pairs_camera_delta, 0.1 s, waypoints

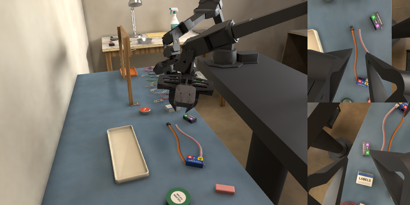R 125 -40 789, 33 94 0, -67 23 -71, 46. L 83 20 664, -4 76 65, 99 14 -10, 28. Camera 418, -4 -89 -45

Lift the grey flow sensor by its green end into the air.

R: position x=-1 y=+6 z=-2 rotation rx=-0.7 ry=+2.5 rz=-0.9 | L: position x=-2 y=+2 z=+14 rotation rx=+0.9 ry=-3.1 rz=-2.5
